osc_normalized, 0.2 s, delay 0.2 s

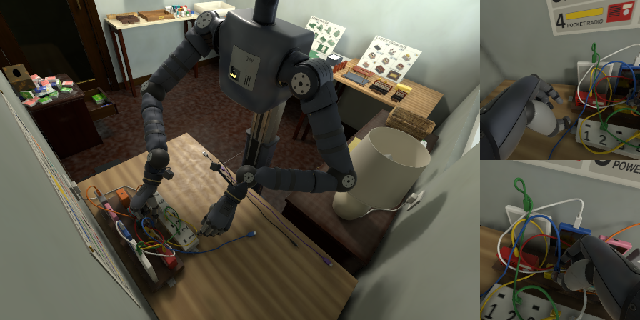R 582 69 103, 6 47 -88, 100 -6 3, 0, tips 15 36 124, 16 55 125, 7 45 62, -10 42 56, -22 41 51. L 485 223 163, 38 -32 -87, -83 -53 -17, 15, tips 15 -26 124, 15 -68 125, 6 -44 74, -10 -41 66, -21 -39 59. Base. Camera 708 497 856, -56 -42 -72, -69 71 12

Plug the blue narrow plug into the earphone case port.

[0.035, 0.003, -0.001, 0.000, 0.000, 0.000, 1.00, 0.000, 0.000, 0.000, 0.000, 0.000, 0.000, 0.000, 0.000, 0.000, 0.000, 0.000, 0.000, 0.000, 0.000, 0.000, 0.000, 0.000, 0.000, 0.000, 0.000, 0.000, 0.69, 0.000, 0.000, 0.000, 0.000, 0.000, 0.000, 0.000, 0.000, 0.000, 0.000, 0.000, 0.000, 0.000, 0.000, 0.000, 0.000, 0.000, 0.000]
